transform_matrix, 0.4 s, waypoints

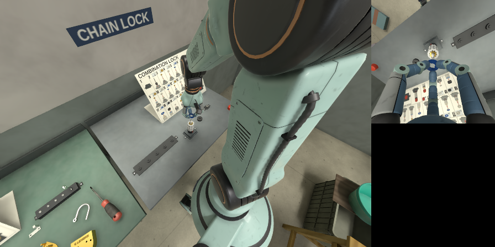R 289 -148 182, -1 0 -100, 86 51 -1, 17, tips 0 -16 146, 14 8 147, -15 8 146. Base. Camera 23 159 672, 41 -41 -82, -71 -71 0
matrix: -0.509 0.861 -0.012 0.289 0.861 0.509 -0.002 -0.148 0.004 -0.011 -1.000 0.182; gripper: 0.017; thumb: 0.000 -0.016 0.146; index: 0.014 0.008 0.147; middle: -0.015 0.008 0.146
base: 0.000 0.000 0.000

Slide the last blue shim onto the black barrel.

matrix: -0.470 0.882 -0.007 0.289 0.882 0.470 -0.004 -0.148 -0.001 -0.008 -1.000 0.176; gripper: 0.002; thumb: 0.000 -0.010 0.143; index: 0.004 0.002 0.142; middle: -0.006 0.003 0.142
